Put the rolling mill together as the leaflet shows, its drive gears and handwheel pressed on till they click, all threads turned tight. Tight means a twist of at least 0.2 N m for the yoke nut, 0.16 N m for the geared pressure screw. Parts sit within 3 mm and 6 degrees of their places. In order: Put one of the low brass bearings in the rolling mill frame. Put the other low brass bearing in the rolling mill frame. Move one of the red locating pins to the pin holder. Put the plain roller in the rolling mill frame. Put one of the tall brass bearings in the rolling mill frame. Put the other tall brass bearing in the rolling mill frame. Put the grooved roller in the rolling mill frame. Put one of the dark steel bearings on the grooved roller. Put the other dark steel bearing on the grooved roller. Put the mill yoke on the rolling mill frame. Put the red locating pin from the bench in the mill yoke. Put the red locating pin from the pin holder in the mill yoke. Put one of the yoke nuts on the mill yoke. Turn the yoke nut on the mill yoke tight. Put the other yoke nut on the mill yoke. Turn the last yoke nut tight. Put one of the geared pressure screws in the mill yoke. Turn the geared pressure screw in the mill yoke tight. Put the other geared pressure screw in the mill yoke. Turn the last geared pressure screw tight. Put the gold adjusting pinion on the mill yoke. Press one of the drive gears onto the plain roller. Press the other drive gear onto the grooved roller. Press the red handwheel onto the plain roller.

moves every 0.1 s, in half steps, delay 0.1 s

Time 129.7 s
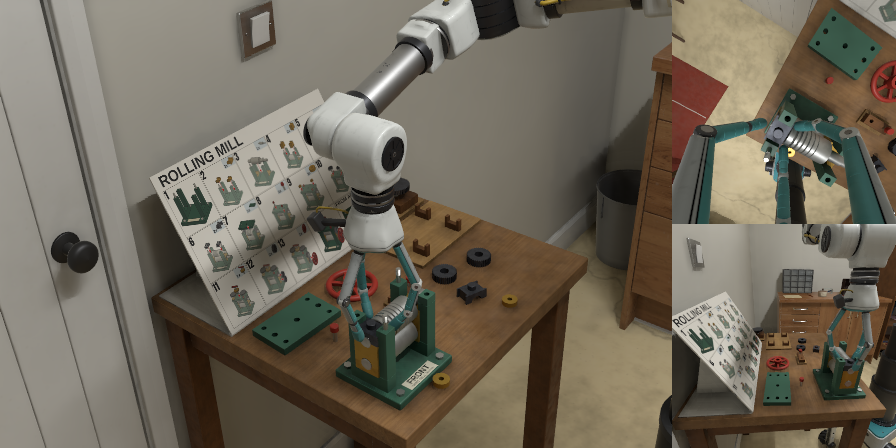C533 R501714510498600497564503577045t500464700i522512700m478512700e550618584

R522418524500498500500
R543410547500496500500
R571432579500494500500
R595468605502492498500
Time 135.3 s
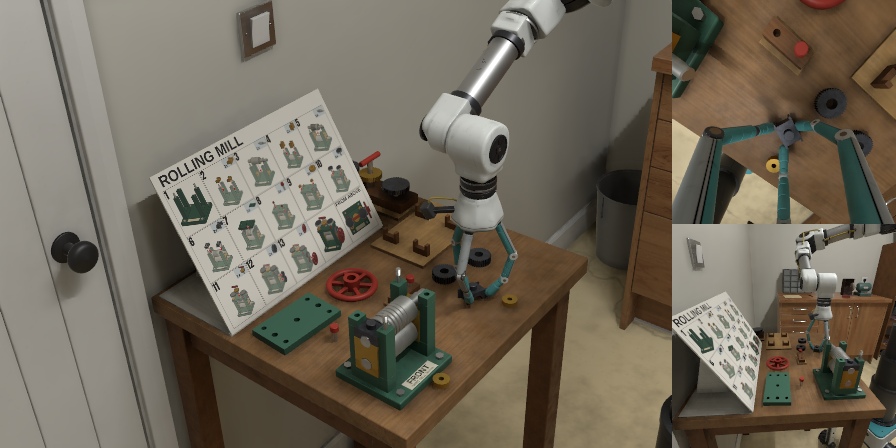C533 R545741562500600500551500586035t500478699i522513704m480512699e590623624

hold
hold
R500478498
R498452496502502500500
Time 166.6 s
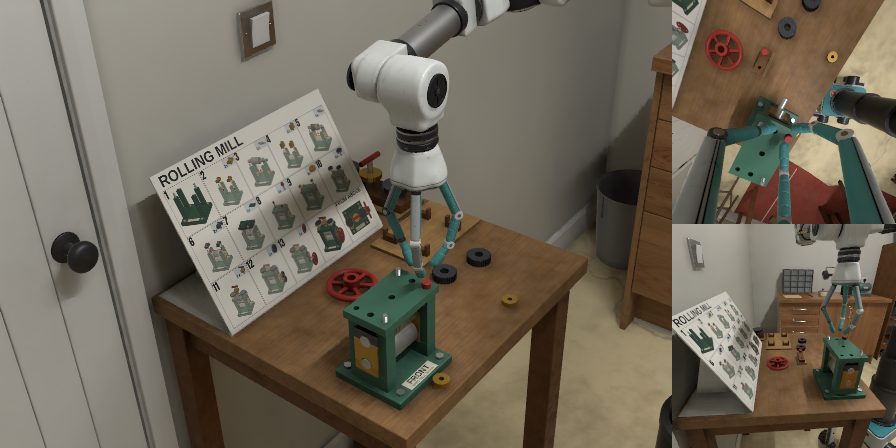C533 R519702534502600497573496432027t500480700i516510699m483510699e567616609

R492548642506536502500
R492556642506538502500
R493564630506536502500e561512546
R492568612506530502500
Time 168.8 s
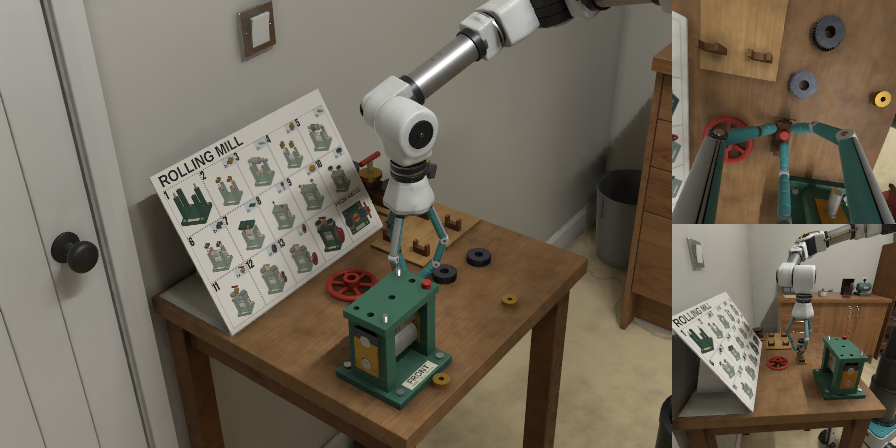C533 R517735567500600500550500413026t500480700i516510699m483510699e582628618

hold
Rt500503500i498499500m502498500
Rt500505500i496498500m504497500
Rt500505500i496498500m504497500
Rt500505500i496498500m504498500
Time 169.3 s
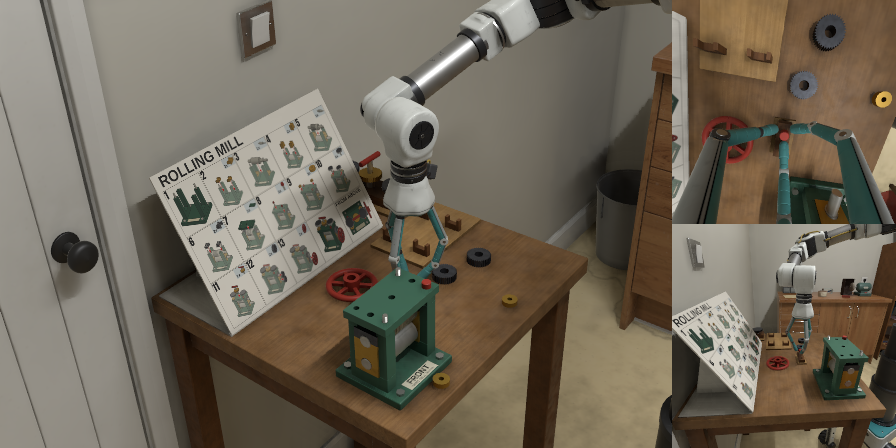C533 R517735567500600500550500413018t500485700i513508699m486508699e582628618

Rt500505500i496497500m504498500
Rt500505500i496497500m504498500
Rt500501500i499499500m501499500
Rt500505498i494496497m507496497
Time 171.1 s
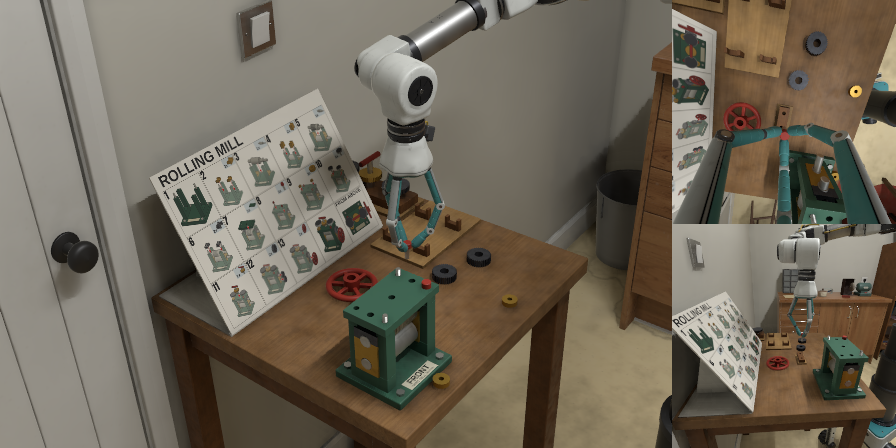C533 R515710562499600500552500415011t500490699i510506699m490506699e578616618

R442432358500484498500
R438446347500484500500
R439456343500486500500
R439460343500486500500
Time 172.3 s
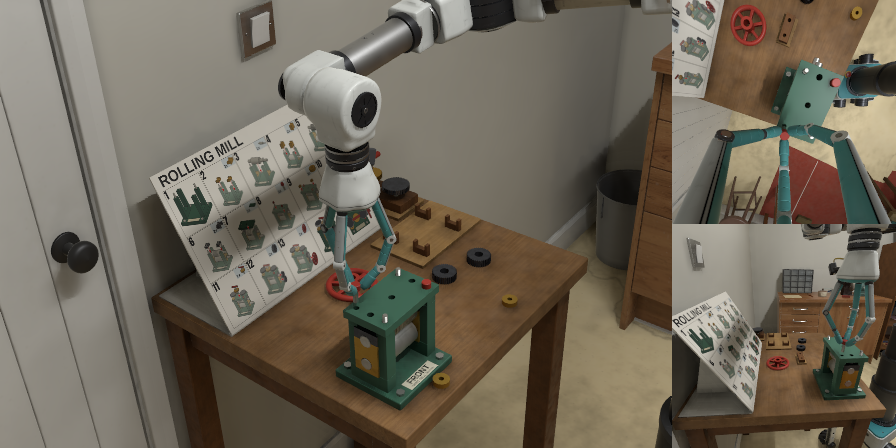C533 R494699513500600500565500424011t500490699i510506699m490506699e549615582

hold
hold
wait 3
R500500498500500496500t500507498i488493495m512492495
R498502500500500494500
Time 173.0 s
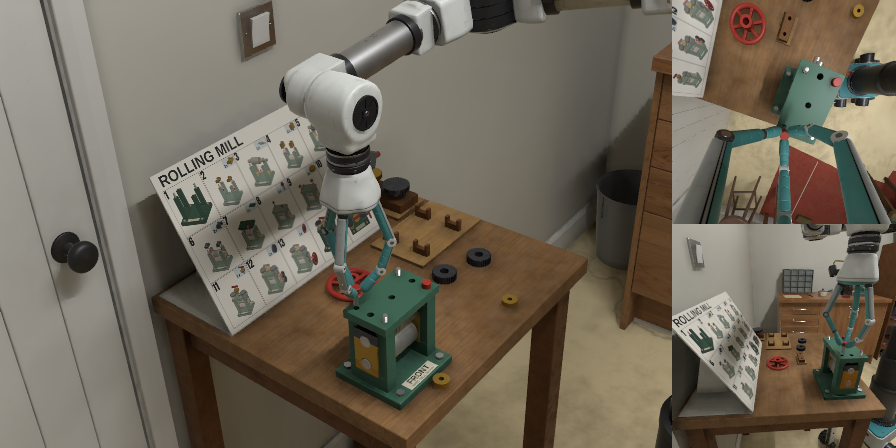C533 R494699513500600500565500424011t500490699i510506699m490506699e549615582

R498506500500500494500
R500510498
R500512498
R502512498
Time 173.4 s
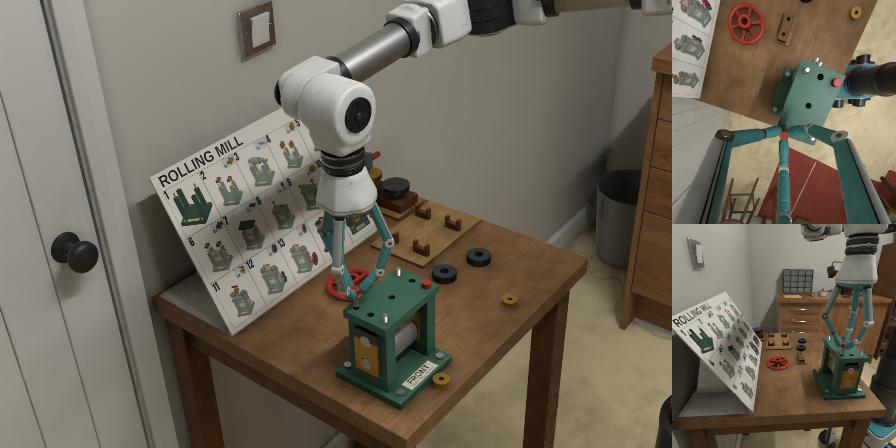C533 R494700513503600500565498424011t500489699i510506699m489506699e549616581

R502512498
R502512498
R502512496
R502512496
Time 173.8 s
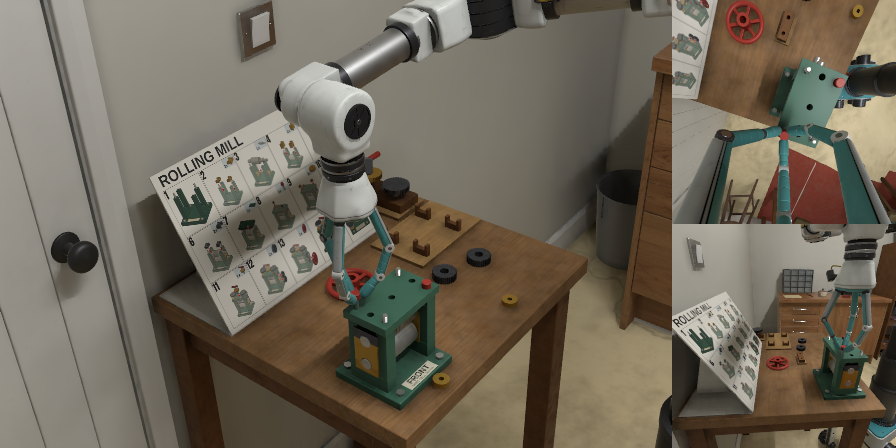C533 R494703513503600500565498424011t500489699i510506699m489506699e549618580

R502512496
R500512498
R500512498
R500512498
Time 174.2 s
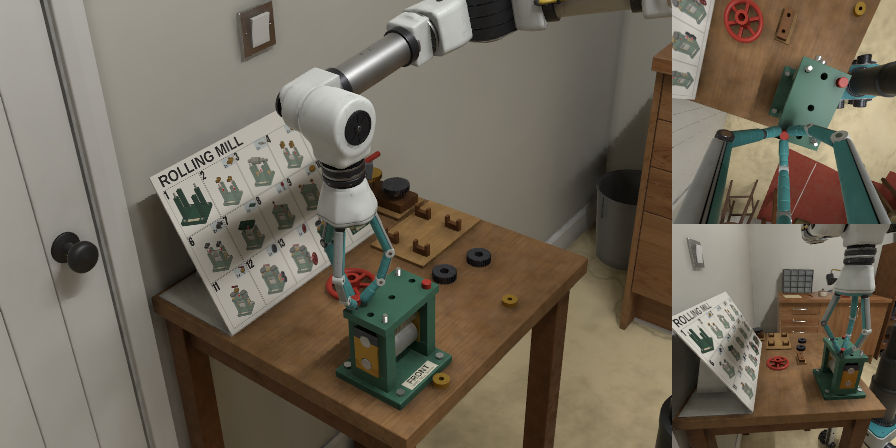C533 R494705513503600500565498424011t500489699i510506699m489506699e549619580

hold
hold
Ri489493496m513494495
hold
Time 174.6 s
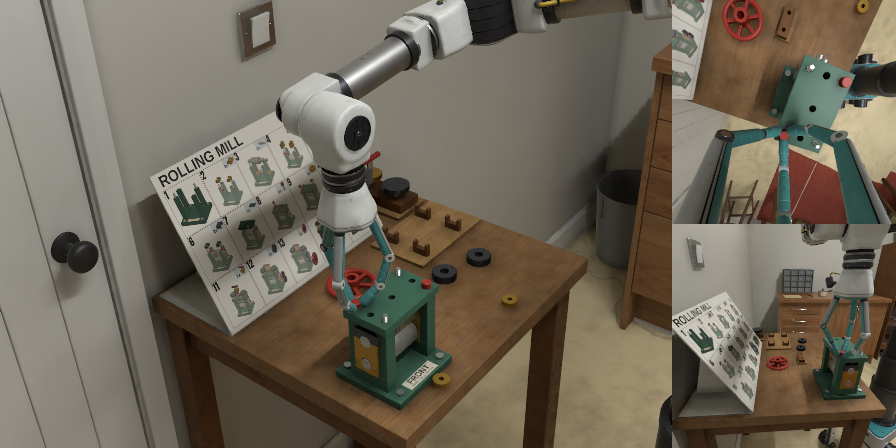C533 R494706513503600500565498424011t500489699i510506699m489506699e549619580

hold
Rt500504499i494497498m506496498
Rt500499500i499500500m500499500
Ri500501500m499500500
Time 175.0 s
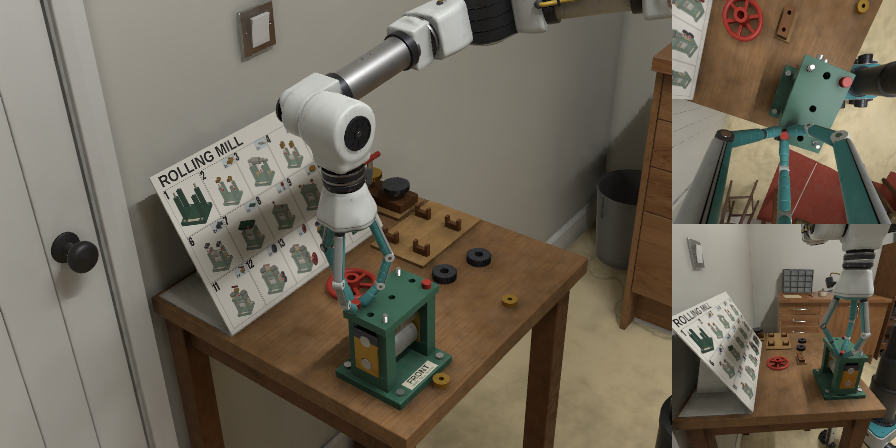C533 R494706513503600500565498424011t500489699i511506699m490506699e549619580

Rt500498500i501501500m498501500
Rt500498500i502501500m498501500
Rt500497500m497501500
Rt500496500i503502500m495503500
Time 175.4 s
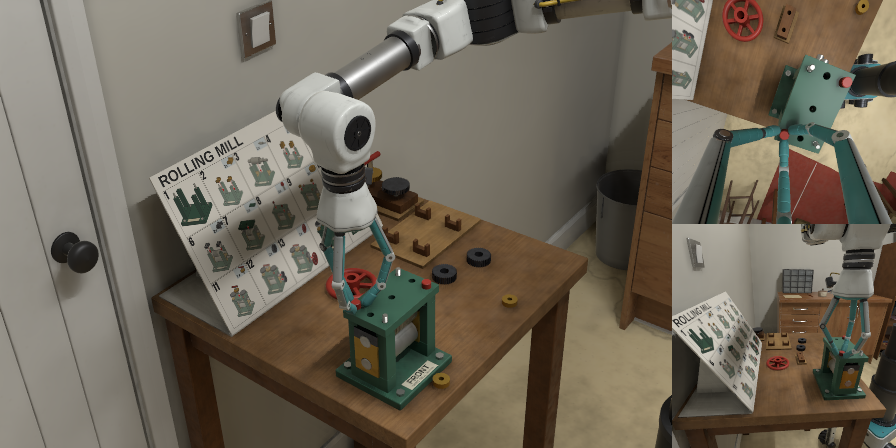C533 R494706513503600500565498424016t500486699i512508700m488507699e549619580

Rm495503500
R502498496t500498500i502501500
Rt500499500i501500500m499501500
Rm501500500
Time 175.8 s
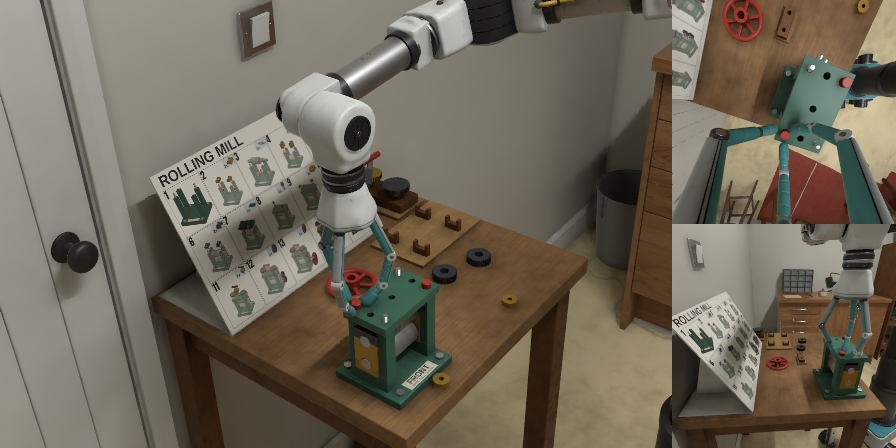C533 R494706513503600500565498424025t500482699i515509700m483510699e549619580

hold
Rm501499500
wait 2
R502474498t500494500i505503500m495503500
R506452502500496500500t500493500i506504500
R535440520500482500500m495503500
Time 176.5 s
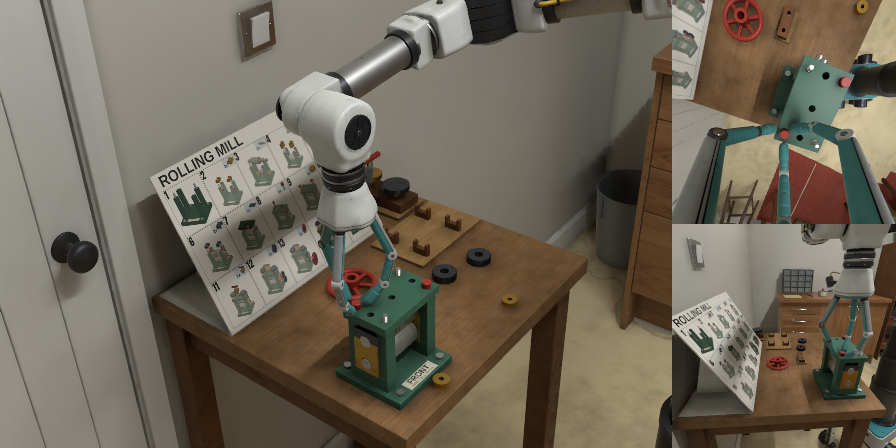C533 R494705513503600500565498424030t500478699i518511700m481511699e549619580

R571446543500460500500e533464578
R606470569500434500500i501500500
R627498585498408500500
R636518590498388500500
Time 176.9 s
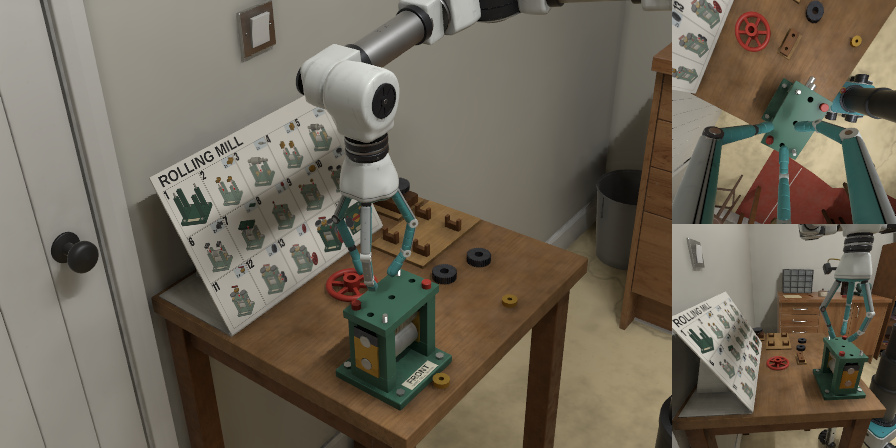C533 R507698522502600500584499446038t500475699i522513700m478513699e556613594

R638528590498374500500
R638530588498368500500
R636532586498364500500
R636532586498362500500e606488595
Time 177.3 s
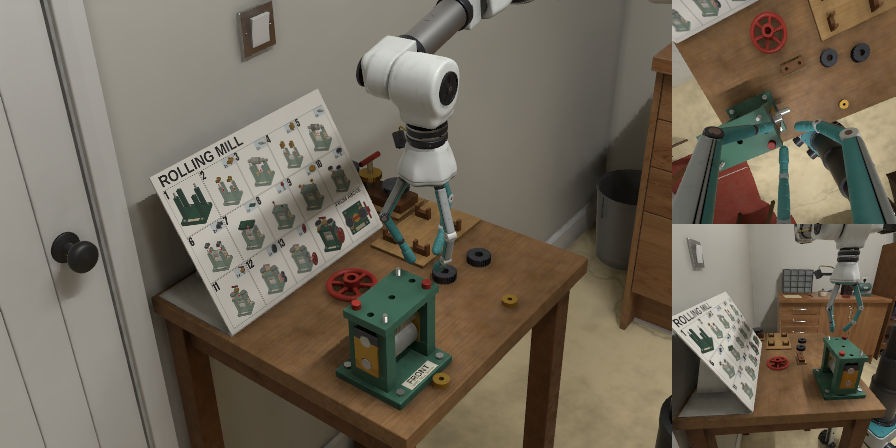C533 R528703536501600500599499512038t500475699i522512700m478513699e570613612

R636534586500362500500
R634544585500368500500
R629558581500376500500
R610584568500396498500
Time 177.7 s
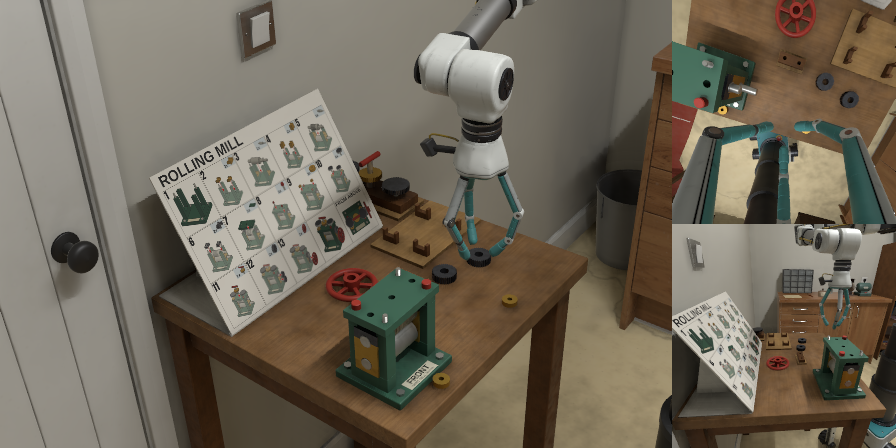C533 R546708549500600500572500569038t500475699i522512700m478513699e583612623

R585602550500418498500
R554596530500446498500
R529578514500470500500
R514550505e508514501
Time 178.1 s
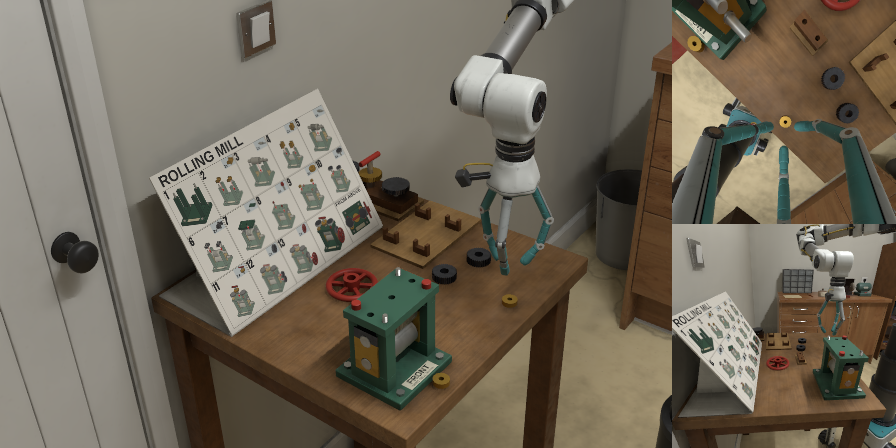C533 R559723557501600500537500593038t500475699i522512700m478513699e596616629

R506530500e504504502
Re502500500
R502504498
hold
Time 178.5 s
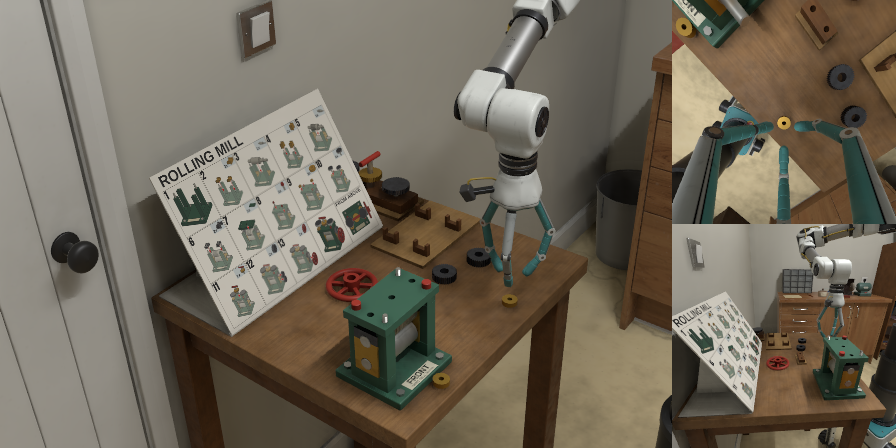C533 R560728557500600500534500594038t500475699i522512700m478513699e596618629

hold
hold
R500528498
R500558498
R500578498
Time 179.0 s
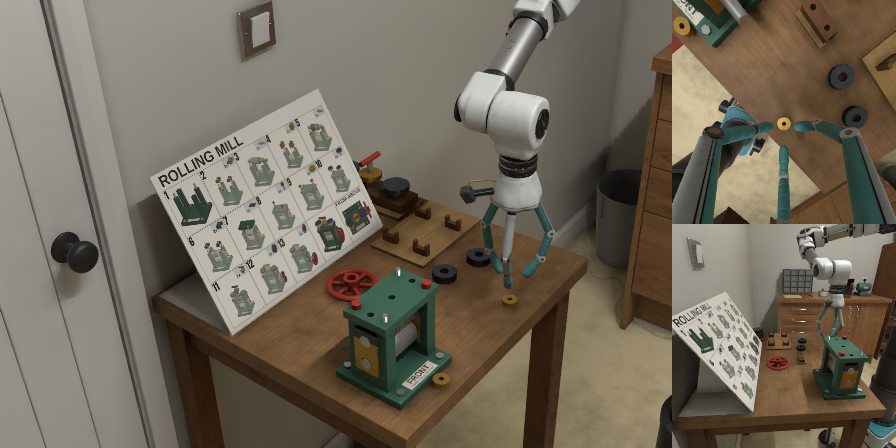C533 R560732558500600500534500594038t500475699i522512700m478513699e595620628

R502576496
R502554496
hold
hold
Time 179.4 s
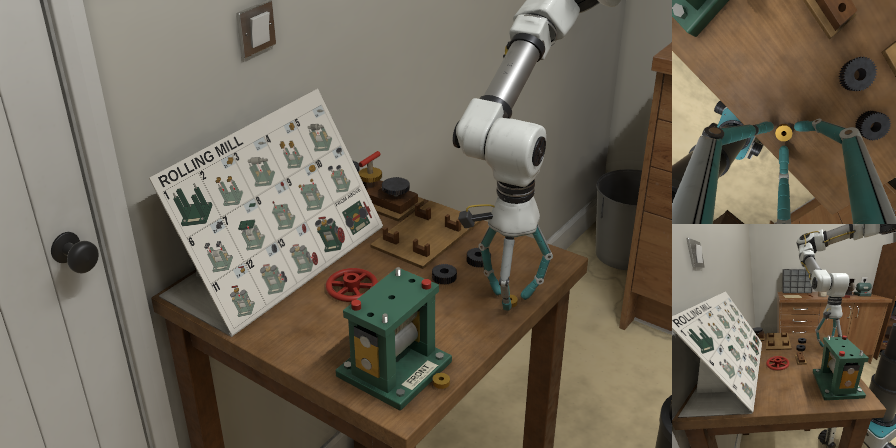C533 R560742557501600500534500594038t500475699i522512700m478513699e594625626

R500502498
hold
hold
Rt500503500i497498500m502499500
Rt500508500i492496500m507496500
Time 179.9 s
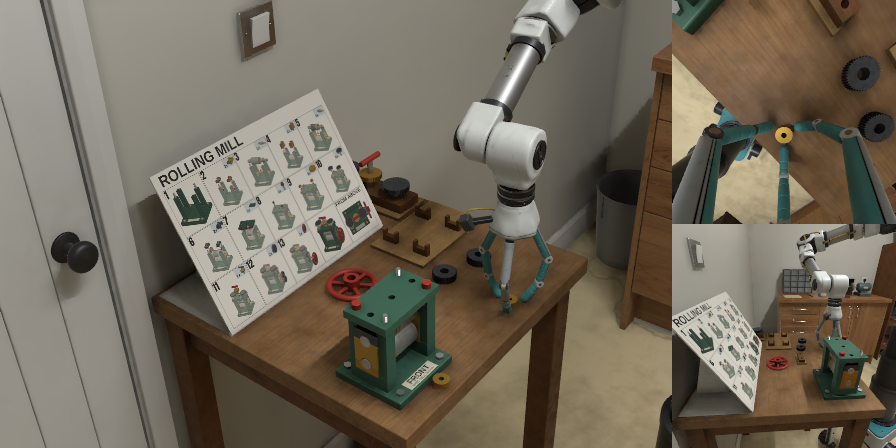C533 R560742557500600500534500594037t500476699i521512700m478512699e594625626

Rt500512500i489494500m510494500
Rt500506500i495497500m510495500
Rt500501500m501500500
Rt500506497i491494496m507496497
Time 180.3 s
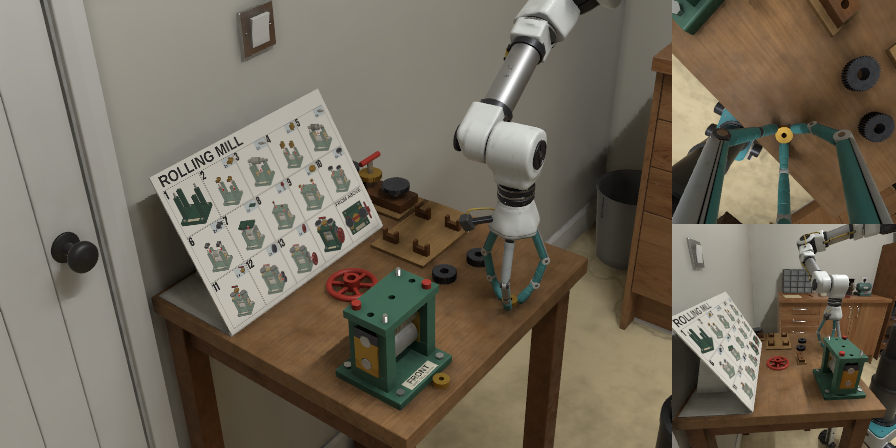C533 R560742557500600500534500594023t500482700i516509701m484509700e594625626

Rt500511496i485491494m512492495
Rt500512496i484490493m515491494
Rt500512496
hold
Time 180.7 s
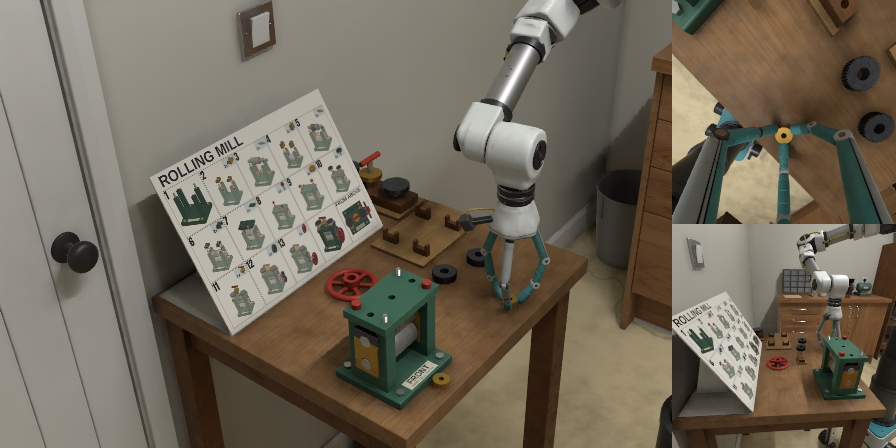C533 R560742558500600500534500594021t500483699i514509699m485509699e594625626

Ri485490494m515491494
Rt500512496
Rt500513496i484489494m516490494
hold
Ri484489493m516490493
R502494498
R500474498
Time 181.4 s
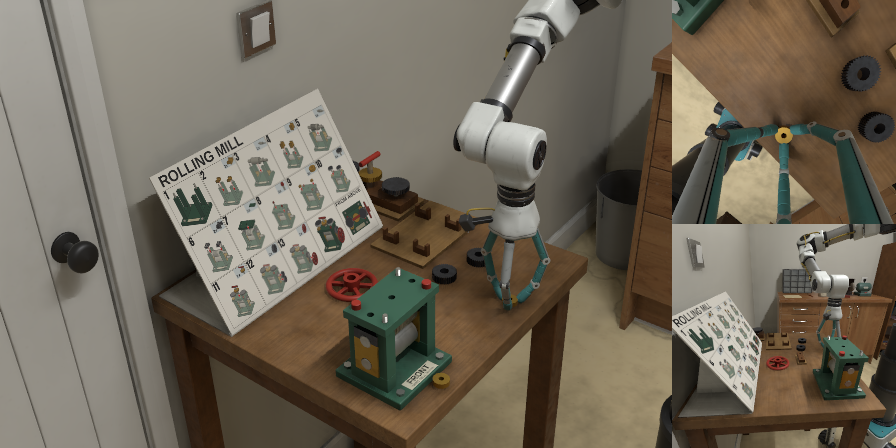C533 R560742557500600500534500594021t500484699i514509699m485509699e594625626

R500446496502496500500
R495404492500482500500
R489372483500464500500e501432516
R468358464500432500500e472420502
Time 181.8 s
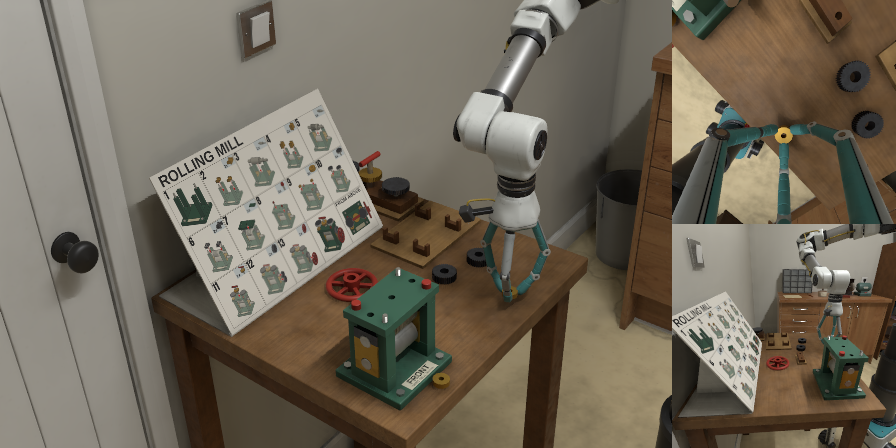C533 R559733557500600500530500596021t500484699i514509699m485509699e595619628

R446362442500404500500
R425388421502382500500
R412414410502370498500
R408436404502364498500
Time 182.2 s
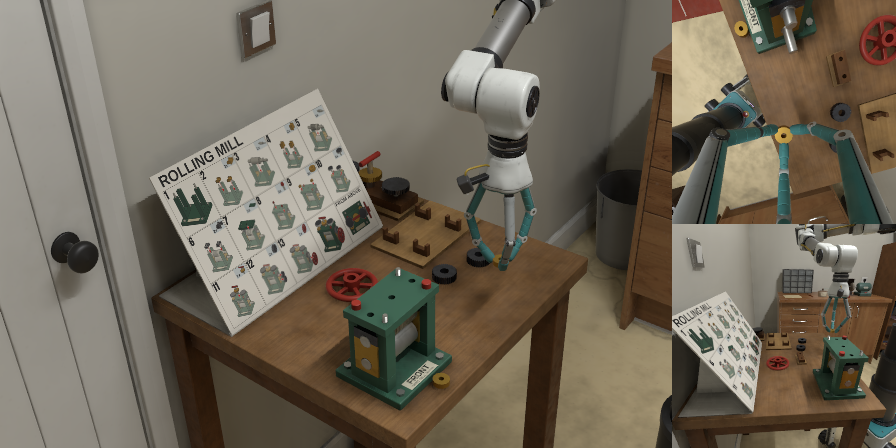C533 R550714549499600500480500598021t500484699i514509699m485509699e582609622

R408446406500360498500i484488494e401464423
R408452406498358500500e411468422
R408454408498358500500e419472420
R408454406498358502500e424476415
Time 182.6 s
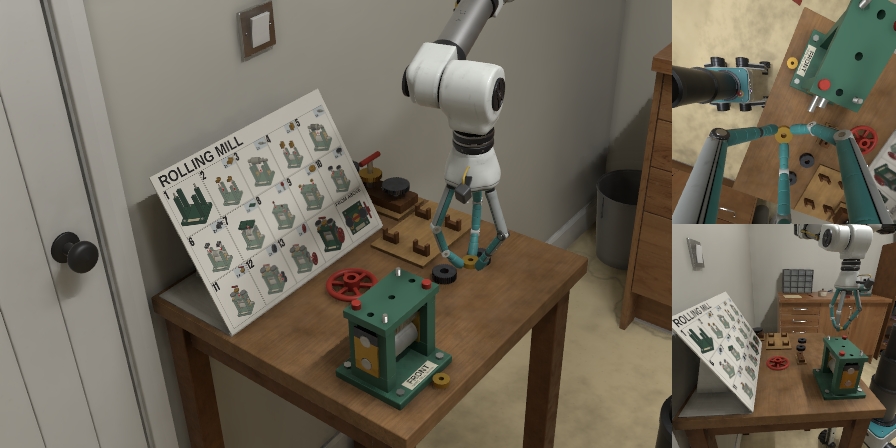C533 R536705534501600500418500558021t500484699i514508700m485509699e566604610

R405452401500360502500
R399452395500360502500
R393452388500366502500
R393470390500382502500
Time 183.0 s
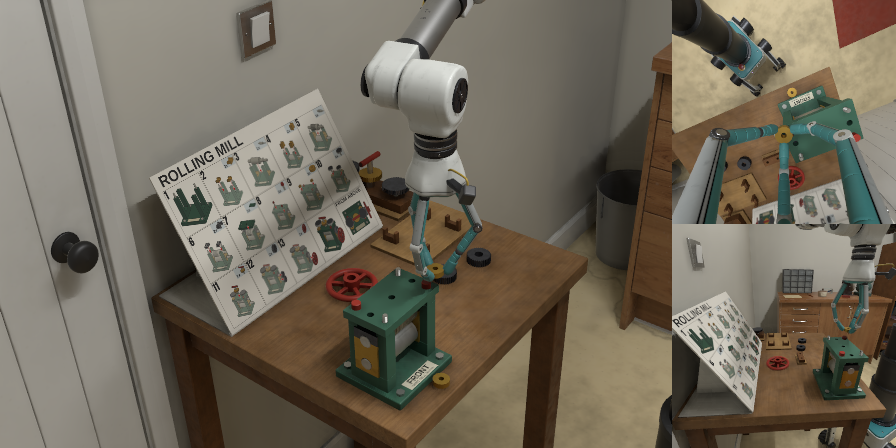C533 R520698520500600500401500486021t500484699i514508700m486509699e554601594

R401492399500404502500i484488493m515489494
R431518427500436500500
R461534457
R485532481
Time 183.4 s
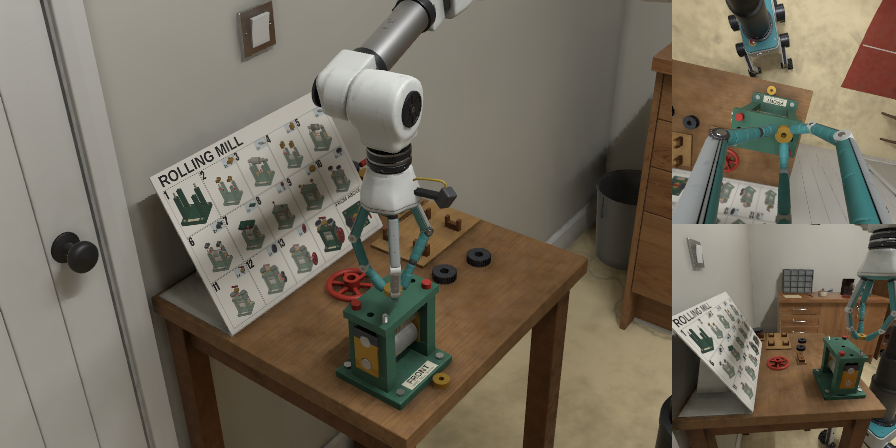C533 R506698505501600500419501441021t500483699i514508700m485508699e547604580

R498522494
R502512498
hold
hold
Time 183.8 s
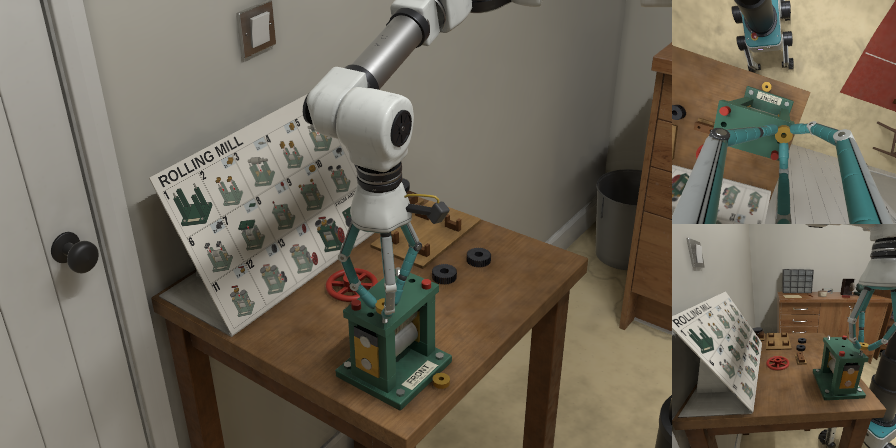C533 R505701504500600500422500438021t500483699i514508700m485508699e547606579

hold
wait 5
R500500498498500500500
R500504498
R500506498
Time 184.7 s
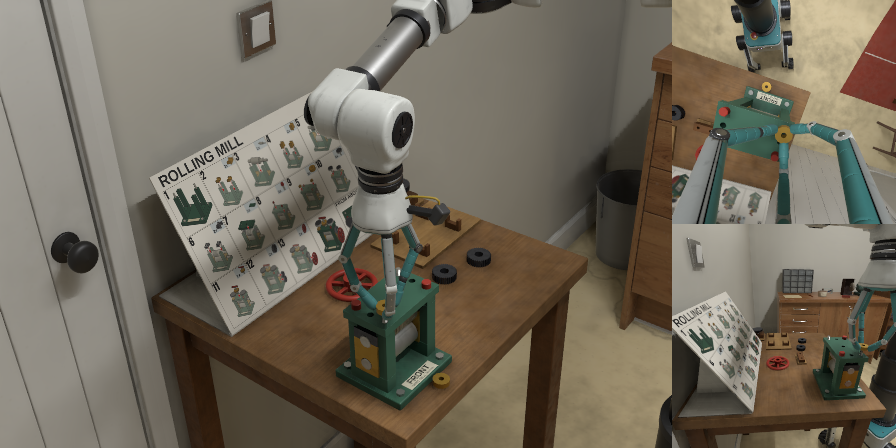C533 R505702504500600500422500438021t500483699i514508700m485508699e547606579

R500508498498500500500
R502510498
R502510498
R502510498
